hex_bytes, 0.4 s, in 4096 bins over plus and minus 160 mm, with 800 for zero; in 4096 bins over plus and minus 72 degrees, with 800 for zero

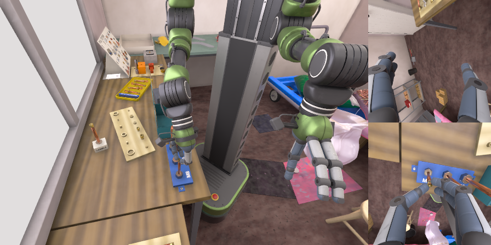R -4 481 366, -7 100 4, -47 -7 88, 6, tips 0 -9 145, 12 11 145, -12 16 146. L 261 329 194, -13 71 -70, 13 71 69, 126, tips 0 75 145, 12 -74 147, -12 -74 147. Base. Camera 601, 1 65 76, 100 -1 0

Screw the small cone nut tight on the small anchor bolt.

7FA80A7FD8028017C9F5B8007B0818800843818800800800800800800800800800000800800800800800800800800800800800800
